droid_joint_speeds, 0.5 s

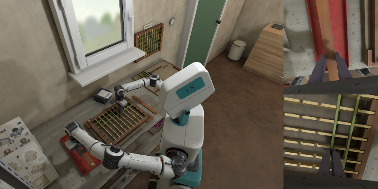R joints 82 40 -80 87 -96 94 -14, 521 -222 48, 1 1 -100, 87 -50 0, 5. L joints 109 16 -126 48 -56 81 -6, 620 208 111, 0 0 -100, -50 -87 0, 29. Torso joints 314. Base. Camera 137 623 1147, 17 -70 -69, -96 -26 2

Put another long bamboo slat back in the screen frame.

[0.00, 0.00, 0.00, 0.00, 0.01, 0.00, 0.00, 0.86, 0.00, 0.00, 0.00, 0.01, 0.00, 0.00, 0.00, 1.00, 0.000, 0.000, 0.000, 0.000]
